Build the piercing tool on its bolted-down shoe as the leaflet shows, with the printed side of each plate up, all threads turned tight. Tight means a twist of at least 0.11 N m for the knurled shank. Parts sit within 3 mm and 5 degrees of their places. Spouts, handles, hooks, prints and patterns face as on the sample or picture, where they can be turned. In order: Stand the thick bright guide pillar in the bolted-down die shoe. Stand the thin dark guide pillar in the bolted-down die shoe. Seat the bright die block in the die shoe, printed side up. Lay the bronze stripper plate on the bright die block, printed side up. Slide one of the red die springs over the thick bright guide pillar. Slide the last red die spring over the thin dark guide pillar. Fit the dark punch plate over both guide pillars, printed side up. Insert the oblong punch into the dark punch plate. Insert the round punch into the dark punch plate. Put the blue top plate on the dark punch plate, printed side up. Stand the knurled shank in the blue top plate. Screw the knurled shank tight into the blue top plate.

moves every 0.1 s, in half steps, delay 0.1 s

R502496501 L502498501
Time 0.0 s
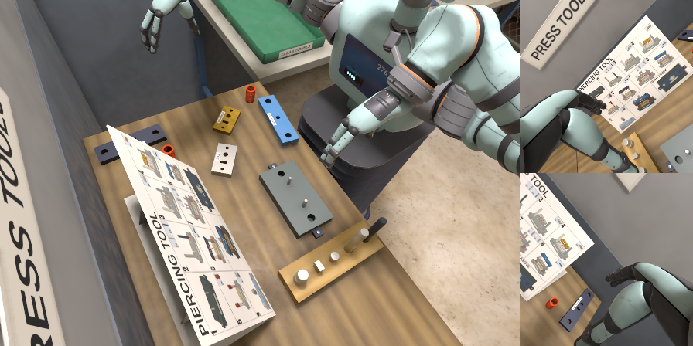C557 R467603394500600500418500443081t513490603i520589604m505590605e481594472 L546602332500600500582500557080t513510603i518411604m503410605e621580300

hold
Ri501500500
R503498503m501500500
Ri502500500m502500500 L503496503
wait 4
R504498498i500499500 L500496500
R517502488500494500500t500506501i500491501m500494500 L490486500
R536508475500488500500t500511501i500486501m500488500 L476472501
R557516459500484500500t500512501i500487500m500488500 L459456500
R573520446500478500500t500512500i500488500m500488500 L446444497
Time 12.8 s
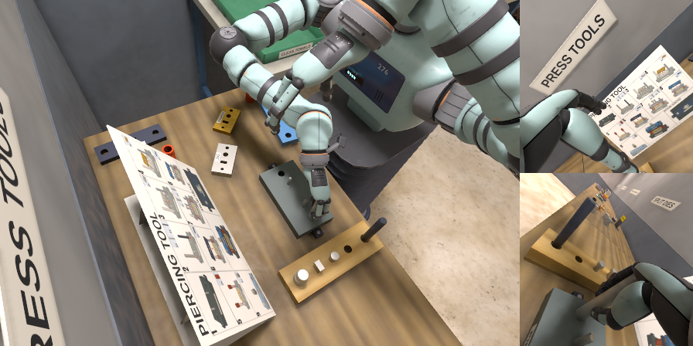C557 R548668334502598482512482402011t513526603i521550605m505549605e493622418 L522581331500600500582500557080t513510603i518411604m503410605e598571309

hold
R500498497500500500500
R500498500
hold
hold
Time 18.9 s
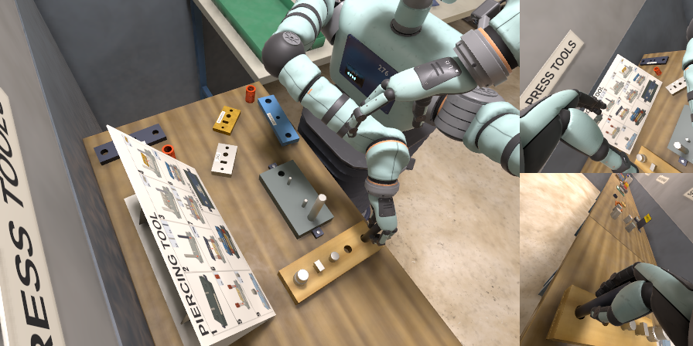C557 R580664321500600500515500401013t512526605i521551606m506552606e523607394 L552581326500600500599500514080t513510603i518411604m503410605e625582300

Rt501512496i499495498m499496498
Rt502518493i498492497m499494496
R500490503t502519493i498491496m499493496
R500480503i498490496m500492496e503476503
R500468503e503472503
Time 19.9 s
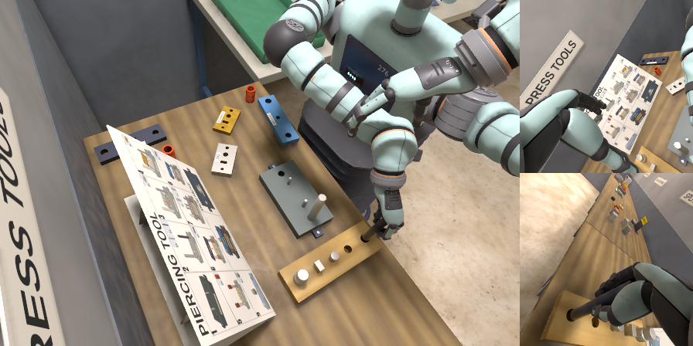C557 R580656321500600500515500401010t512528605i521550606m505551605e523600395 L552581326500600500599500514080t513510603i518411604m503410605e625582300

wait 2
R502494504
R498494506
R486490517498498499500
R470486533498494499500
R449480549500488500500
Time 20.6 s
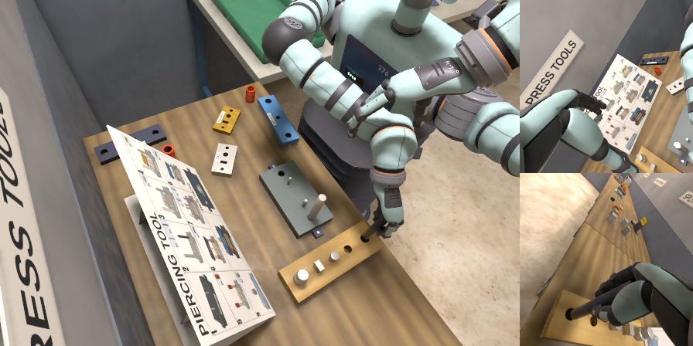C557 R578655322500600500516500401010t512528605i521550606m505551605e521600396 L552581326500600501599500514080t513510603i518411604m503410605e625582300

R434476562500486500500
R426472571500484500500
R423470574502482501500
R423472574502484501500
R423474574502484501500
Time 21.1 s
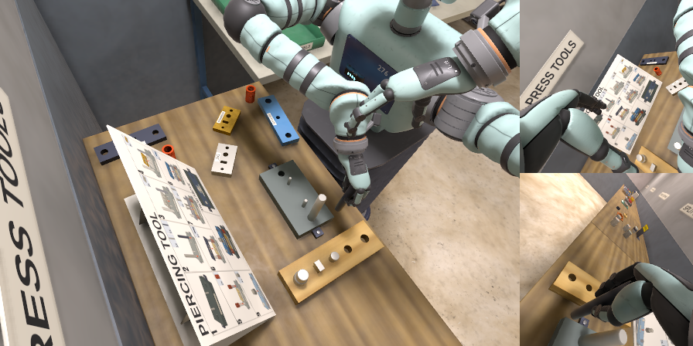C557 R560649338500600499529499404010t512528605i521550606m505551605e500598412 L551581326500600500599500514080t513510603i518411604m503410605e625582300

R423476574502482501500
R422484576502482501500
R423500574501484498500
R428518568501484498500
R447536552502488501500
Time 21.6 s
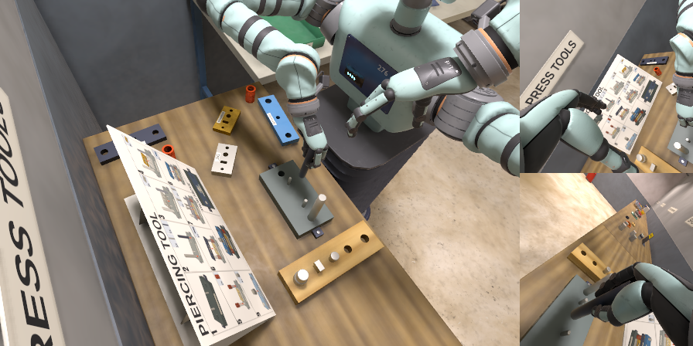C557 R539646358500600499544499410010t512528605i521550606m505551605e483601437 L552581326500600501599500514080t513510603i518411604m503410605e625582300

R468546533502492501500
R486540517
R495528506
R500512503
hold
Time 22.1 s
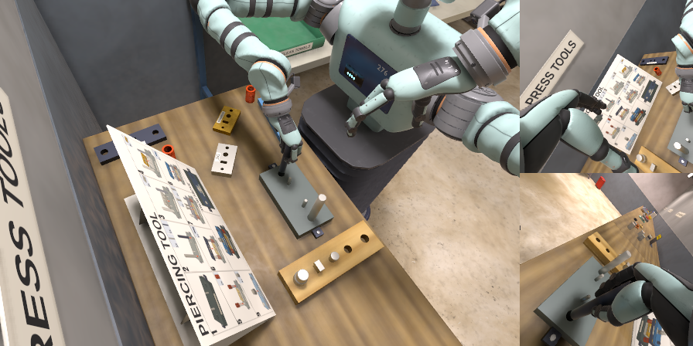C557 R530657366500600499550499413010t512528605i521550606m505551605e479610448 L551581326500600500599500514080t513510603i518411604m503410605e625582300

hold
hold
R502500501
R502506501
R502508501
R500506503
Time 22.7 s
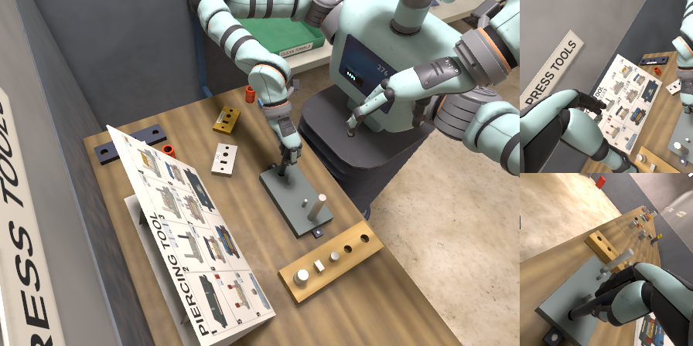C557 R531659366500600500550500413010t512528605i521550606m505551605e479611447 L552581326500600500599500514080t513510603i518411604m503410605e625582300

R502506504
R502506504
R503506503
hold
R500500503
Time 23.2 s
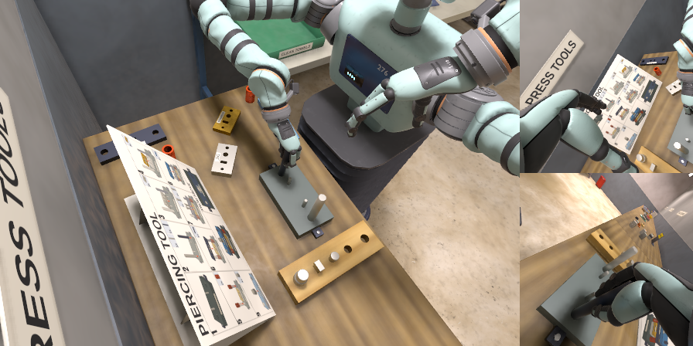C557 R531661366500600499550499413009t512528605i521550605m505551605e479613447 L552581326500600500599500514080t513510603i518411604m503410605e625582300

hold
hold
R500500503497500497500
R499500504489500494500
R498500506484500492500
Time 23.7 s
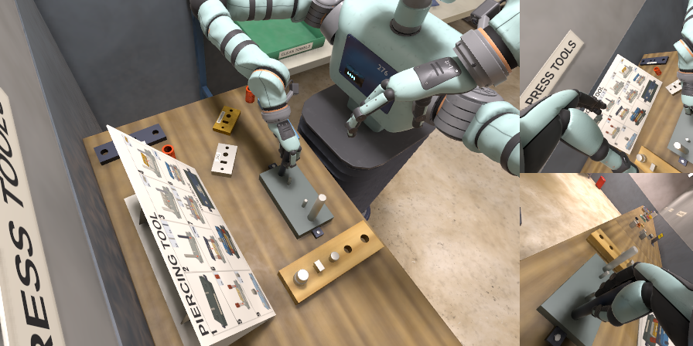C557 R531661366501600499550498413009t512528605i521550605m505551605e479614448 L552581326500600500599500514080t513510603i518411604m503410605e625582300

R496502507480500489500
R498504506482500490500
R499506504489500494500
R502510501
R503512500
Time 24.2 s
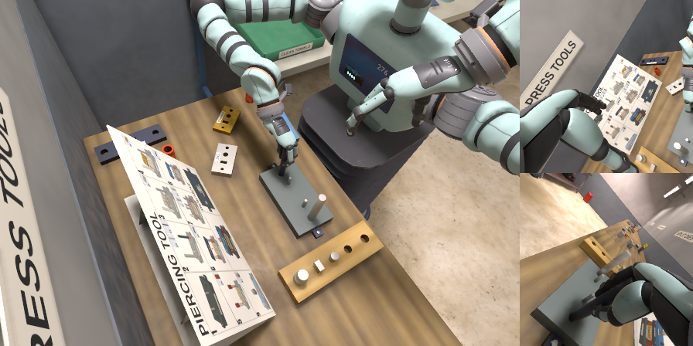C557 R530662366509598485549483414009t512529604i521550605m505551605e478621456 L551581327500600500599500514080t513510603i518411604m503410605e625582300

R503514500t504517494i497489496
R503514500
R502512501
R502512501
R502514501
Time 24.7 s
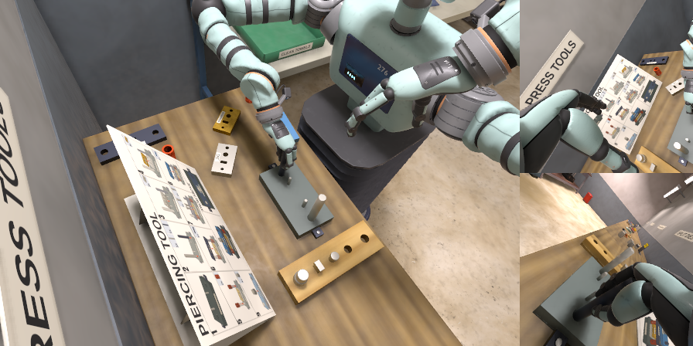C557 R530665366509598485549482414009t512529604i520551606m505551605e478623456 L551581327500600500599500514080t513510603i518411604m503410605e625582300

R503514500
R503514500
R502520501
R500524500t502517494i498490497
R500526500
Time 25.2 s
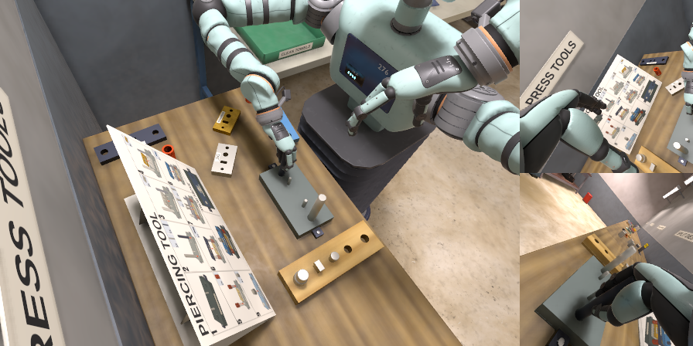C557 R530667366509598484549482415009t513529604i520551606m505551605e478625456 L552581327500600500599500514080t513510603i518411604m503410605e625582300

R500526500
R500530500
R500530500
R498496499500500500500
R498496499
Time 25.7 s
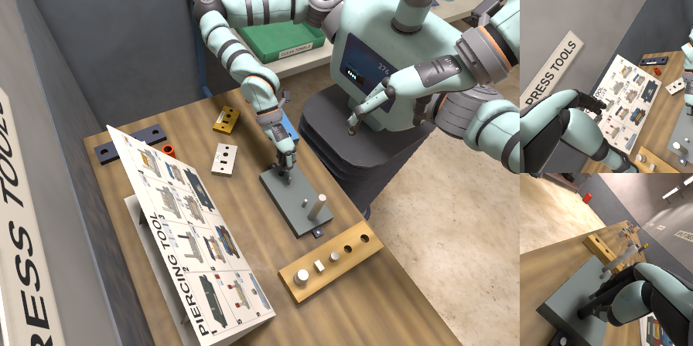C557 R530668366509598484549482415009t512529604i520551606m505551605e478626456 L552581327500600500599500514080t513510603i518411604m503410605e625582300

hold
R503500503500500500500
hold
hold
R502496501
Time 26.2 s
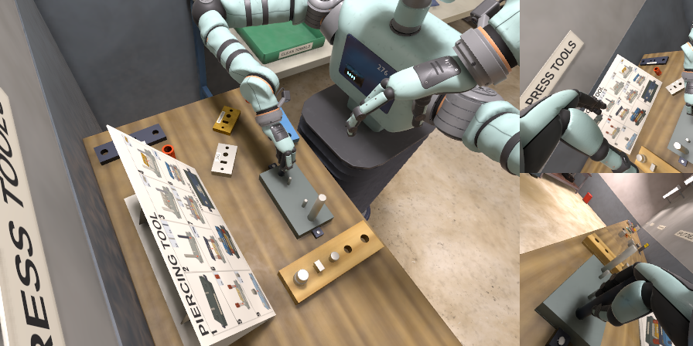C557 R530667366509598484549482415009t513529604i520551606m505551605e478625456 L552581327500600500599500514080t513510603i518411604m503410605e625582300

hold
hold
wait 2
R502496501
hold
hold
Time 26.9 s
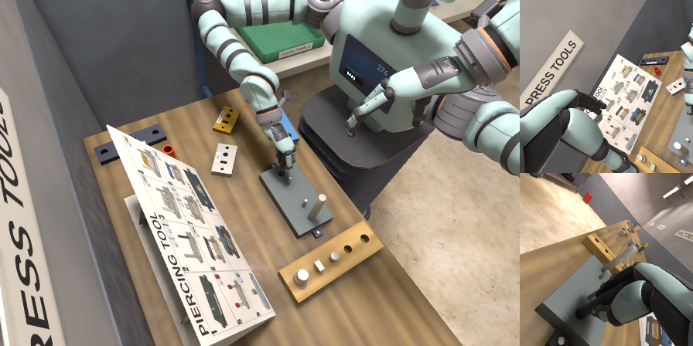C557 R530667366509598484549482415010t513529604i520551606m505551605e478625456 L552581327500600500599500514080t513510603i518411604m503410605e625582300

Rt501516495
R503500503t500508498i499495499m500496499
R503502503t500500499i500501500m500501500
Rt500499500
R502502501t500499500i500502500m500502500
Rt500498500i500502500m500502500
Rt500497500i500503500m500503500
Rt501492500i500508500m500507500
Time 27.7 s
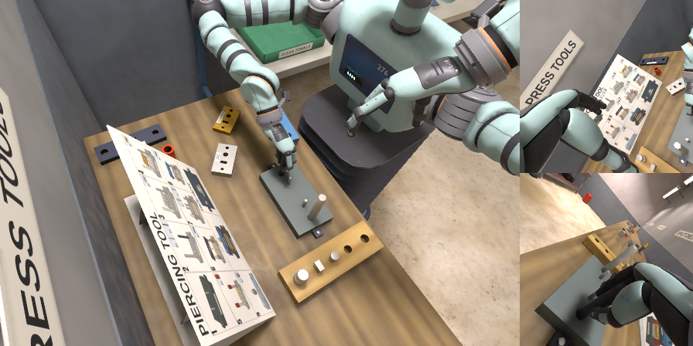C557 R530668366509598484549482415015t512526605i520554606m505554605e478625456 L552581327500600500599500514080t513510603i518411604m503410605e625582300

Rt501493500i500506499m500505500
R500500503t500496500
Rt500499500
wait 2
L500498503
hold
R500488503
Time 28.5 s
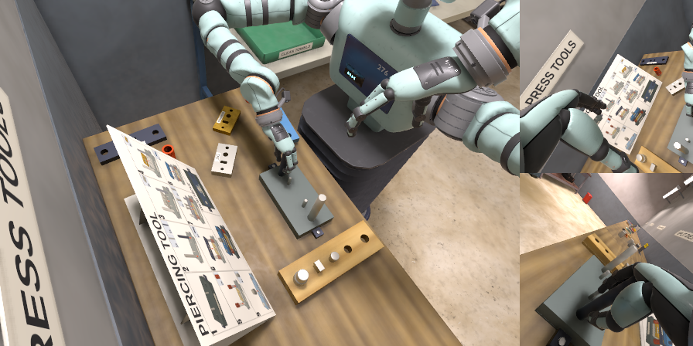C557 R530668366509598484549482415028t513519605i520560605m505559605e478625456 L552581327500600500599500514080t513510603i518411604m503410605e625582300

R502472501i500499500
R502452501
R502436501
R500430503
R500428503
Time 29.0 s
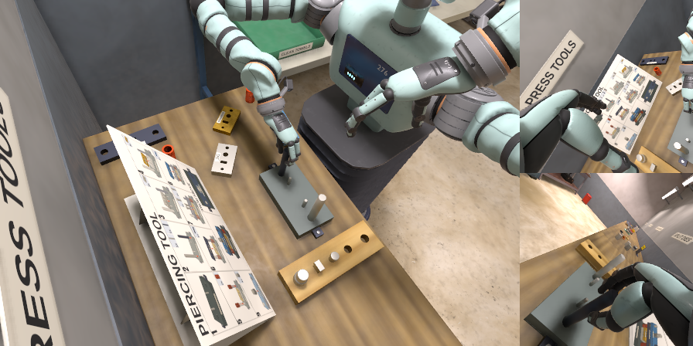C557 R530656366509598484549482415027t513519605i520559605m505559605e478619456 L551581326500600500599500514080t513510603i518411604m503410605e625582300

R482440506503488503500t500494500i500506500m500506500
R453458513507468504500t500489500i500512500m500512500
R434478521507452504500t500484500i500516500m500516500
R423496525508444506500t500485500i500515500m500515500
R417508525506442508500
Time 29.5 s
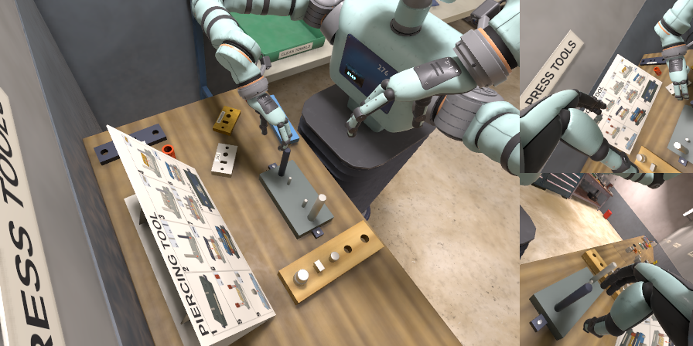C557 R519645369509599491570487430053t513507605i521573606m505573606e478612457 L552581326500600500599500514080t513510603i518411604m503410605e625582300

R419518526508440509500
R422534526507442511500
R430552522504448511500
R442570520505458509500
R459582515504472508500
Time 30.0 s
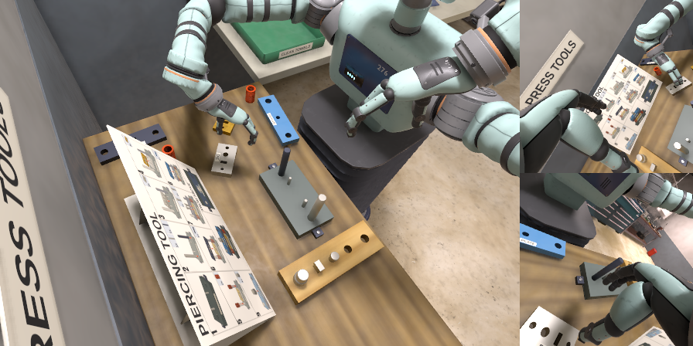C557 R497655375503600498597496475068t513499605i520579605m505580606e478617452 L552581326500600500599500514080t513510603i518411604m503410605e625582300

R475580511502482507500
R488570508502490504500
R496552505
R500534503
R500516503
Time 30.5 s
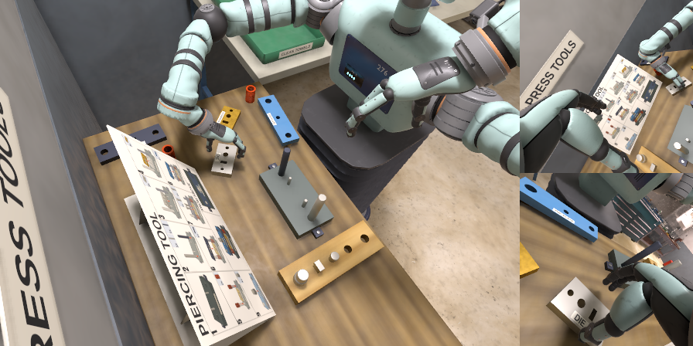C557 R492673377501600500599499487068t513499605i520579605m505580606e480628449 L551581327500600500599500514080t513510603i518411604m503410605e625582300

R503504503
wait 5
R502498501
hold
hold
R502500501
R500514503
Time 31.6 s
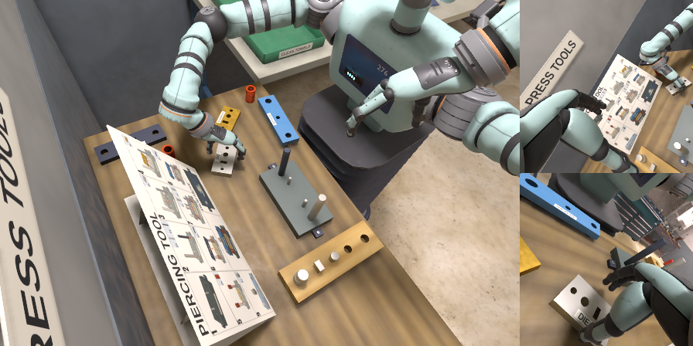C557 R492675377500600500599500487068t513499605i520579605m505580606e480629449 L551581326500600500599500514080t513510603i518411604m503410605e625582300

R500528503
R502530504
R502522504
R500510503
hold
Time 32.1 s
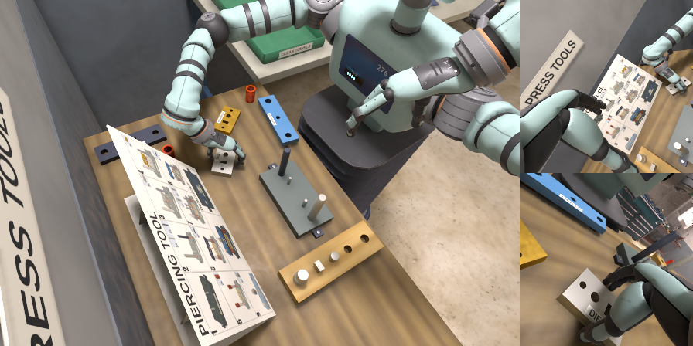C557 R492682377500600500599500487068t513499605i520579605m505580606e481633449 L551581326500600500599500514080t513510603i518411604m503410605e625582300

hold
Rt500502500i499498500m500498500
Rt500504500i499495500m500496500
Ri500495500m500496500
Rt500504500i500495500m500495500
Rt500503500i500495500m500495500
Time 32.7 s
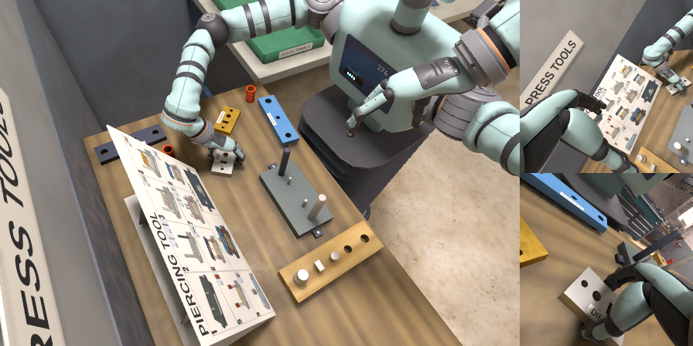C557 R492682377500600500599500487060t513503605i520575605m505576606e481634449 L551581326500600500599500514080t513510603i518411604m503410605e625582300

Rt500504500i500495500m500495500
Ri500495500m500495500
R502498501t500504500i500501500m500495500
Rt500500499i500499500m500499500
Rt500509500i500495500m500496499
Rt501519498i499490499m500491498
Rt501525497i499487499m500487497
R500494503i499488499
R500478503t501526496i499486499m499486497
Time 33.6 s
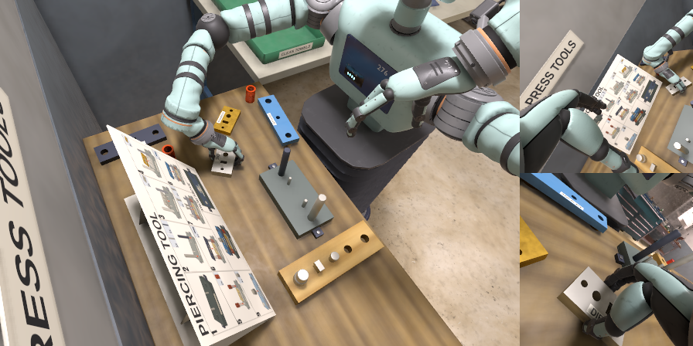C557 R492682377500600500599500487049t513508605i520570605m506570605e481634448 L551581326500600500599500514080t513510603i518411604m503410605e625582300

R502464501i499486498
R503456503
R503456503
R503468503
hold
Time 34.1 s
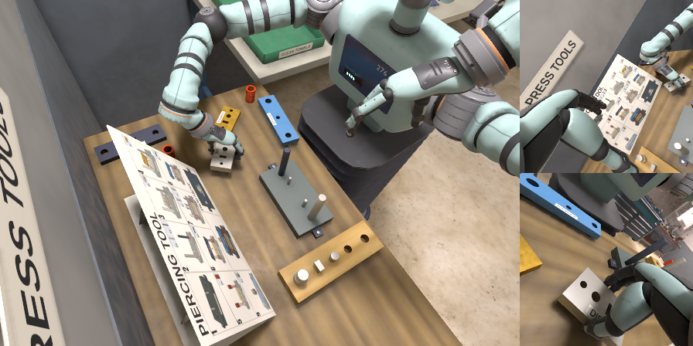C557 R492675377500600500599500487049t513508605i520569605m505569605e480630449 L551581327500600500599500514080t513510603i518411604m503410605e626582300

hold
hold
hold
R509490495499512502500
R516486487499528502500
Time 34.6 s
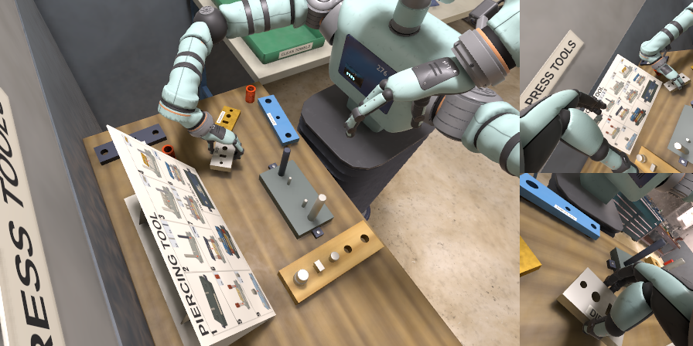C557 R492675377500600500599500485049t513508605i520569605m505569605e480629449 L551581326500600500599500514080t513510603i518411604m503410605e625582300

R522482479500544500500
R526478472500556500500e497494516
R530478467498564499500e496490517
R531478466498568499500e496486515
R532478464500568500500e496482507
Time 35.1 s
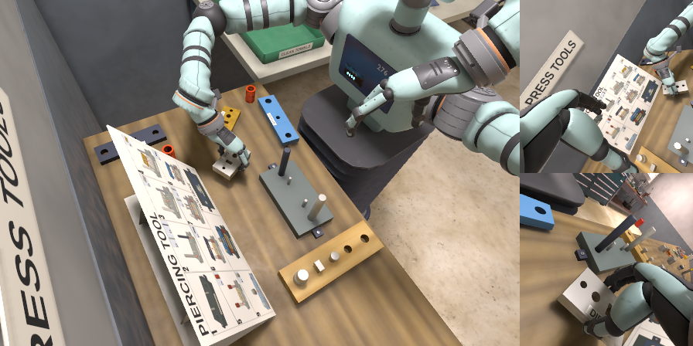C557 R498672369500600501580500440049t513508605i520569605m505569605e479628453 L551581326500600500599500514080t513510603i518411604m503410605e626582300

R531476466499568502500e496474499
R531476466497568500500e496468492
R532476464498568499500e500464482
R532476464498568499500e504464467
R534478465499568502500
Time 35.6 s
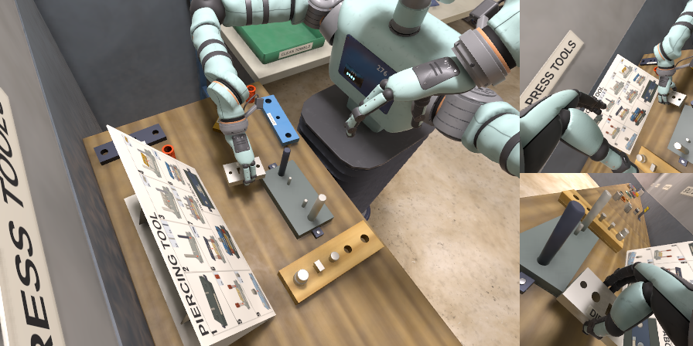C557 R506668359501600501527501404049t512508605i520569605m505569605e478621452 L551581326500600500599500514080t513510603i518411604m503410605e625582300

R532478467499568502500
R531476466499568502500
R532476464499568502500
R534476465497568500500
R537478471498568499500
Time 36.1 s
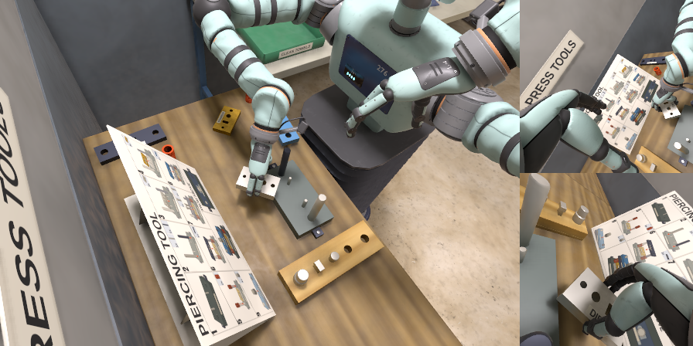C557 R515664349501600500463500407049t512508605i520569605m505569605e483612436 L551581326500600500599500514080t513510603i518411604m503410605e625582300

R546482478500568500500
R560486490499566502500
R574492501499560502500
R574498517500544500500
R564502529500524500500
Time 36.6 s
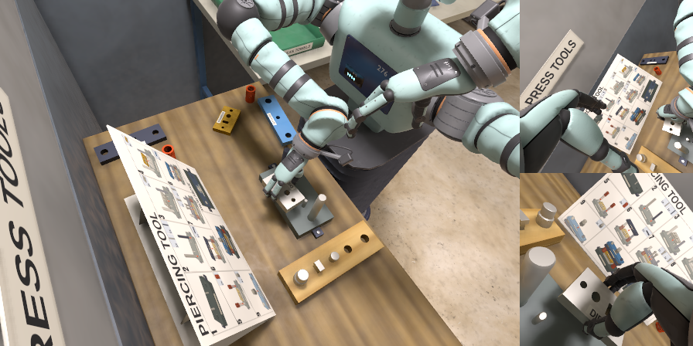C557 R531663345501600499417500444049t513508605i520569605m505569605e499600413 L552581326500600501599500514080t513510603i518411604m503410605e625582300

R544500528500512500500
R526498522
R513496513
hold
hold
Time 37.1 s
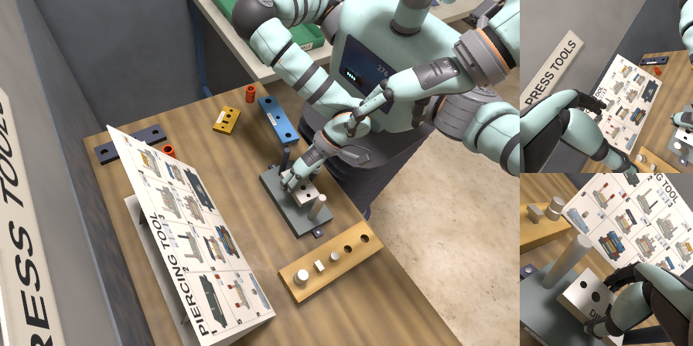C557 R539665350500600499413500451049t513507605i520569605m505569605e506595407 L551581326500600500599500514080t513510603i518411604m503410605e625582300

hold
hold
hold
R502490504
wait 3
R500494503
R499498504501500498500
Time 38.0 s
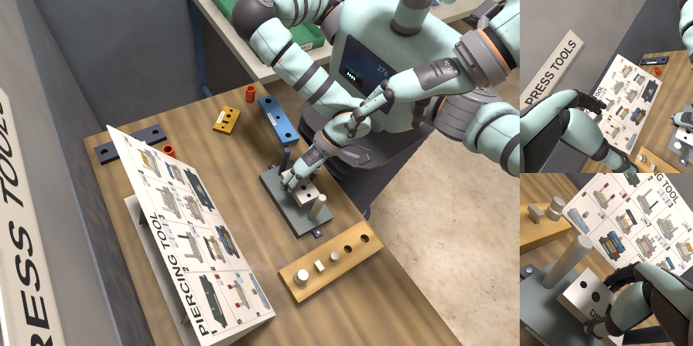C557 R540665350501600499413500451049t513507605i520569605m505569605e507595407 L551581326500600501599500514080t513510603i518411604m503410605e625582300

R499500504
R499502504
R500502503
R502502504
R502502504
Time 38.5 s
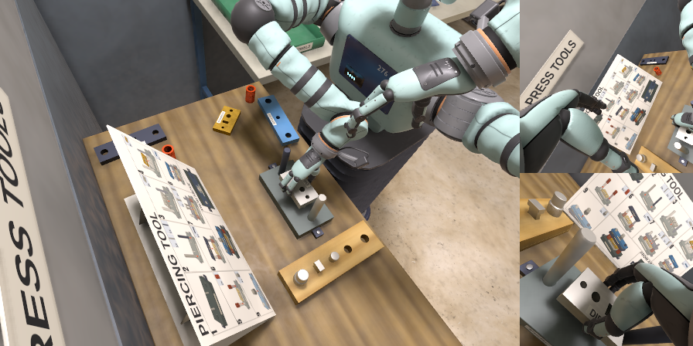C557 R539668350501600500413501451049t512507605i520569605m505569605e506597407 L551581326500600500599500514080t513510603i518411604m503410605e625582300

R500502503
R500502503
R502504504
R502504504
R500504503
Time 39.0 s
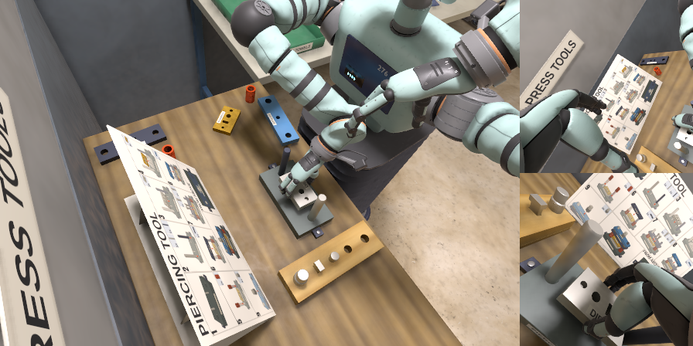C557 R539670350501600500413501451049t512507605i520569605m505569605e506598406 L551581326500600500599500514080t513510603i518411604m503410605e625582300

R500504503
R500506503
R500508503
R500494503
hold
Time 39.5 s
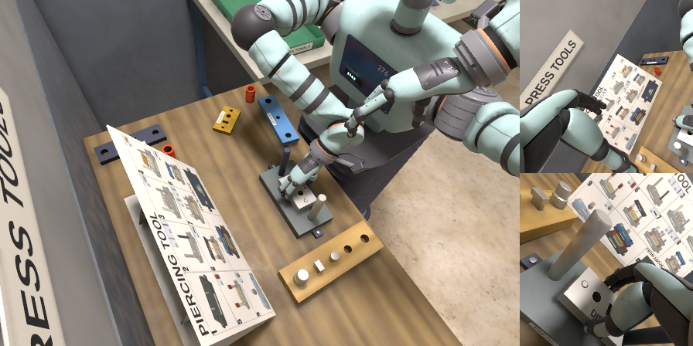C557 R539673350501600500413501451049t512507605i520569605m505569605e506600406 L552581326500600500599500514080t513510603i518411604m503410605e625582300

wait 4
Rt502525496i499488499m500488498
R500496503t501512499i499494500m500494499
Rt500499500i500501500m499500500
R500494503m500501500
Rt500499500i500502500m500502500
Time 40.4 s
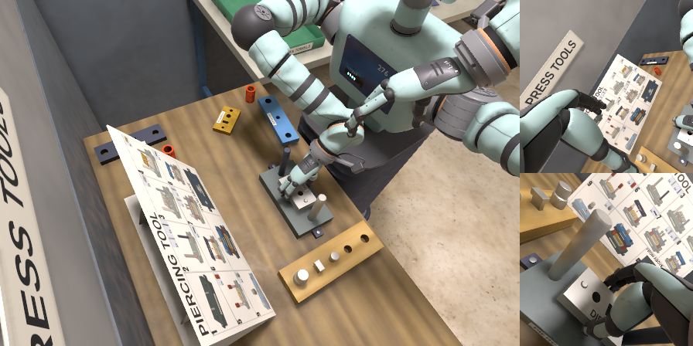C557 R539673350501600500413501451052t512506605i520570605m505570606e506600406 L552581326500600500599500514080t513510603i518411604m503410605e625582300

Rt500499500i500502500m500502500
R502496504t500497500i500503500m500503500
Rt500496500i500505500m500505500
Rt500498500i500504500
hold
Rt500501500m501501500
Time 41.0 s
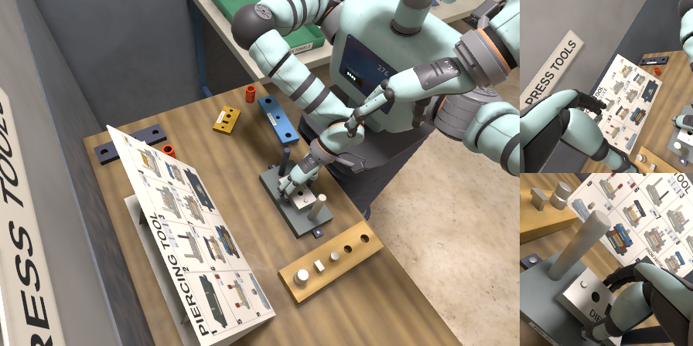C557 R539673350501600500413501451061t512502605i520575605m505575606e506600406 L552581326500600500599500514080t513510603i518411604m503410605e625582300

R505496494
R515496479499498502500
R520496475
R518494478500500503500
R511494486
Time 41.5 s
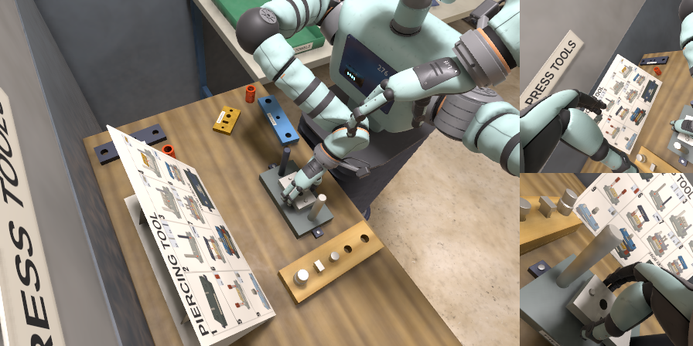C557 R542673346501600500413500450061t512502605i520576605m506576606e509601403 L552581326500600500599500514080t513510603i518411604m503410605e625582300

hold
hold
Rt500502500i500497500m500497500
R500498503t500503500i500495500m500495500
Rt500503500
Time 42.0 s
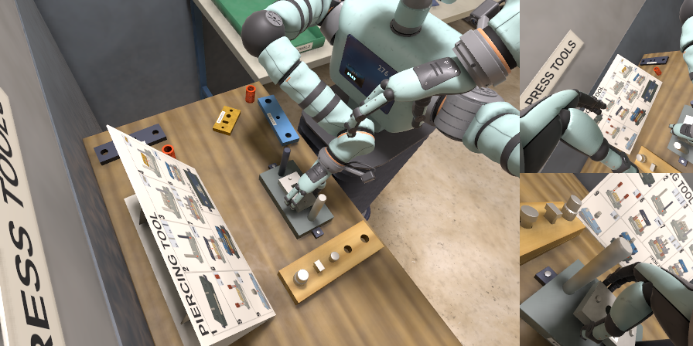C557 R543672344500600500413500450060t512503605i520575605m506576606e512601402 L551581326500600500599500514080t513510603i518411604m503410605e625582300

R502498501t500503500i500495500m500495500
Rt500503500i500499500m500495500
Rt500503500i500501500m500500499
Rt501500500i500499500m500499499
Rt501516499i500490500m500491498
Rt502531494i499483498m499483496
Rt503540489i498479496m499479494
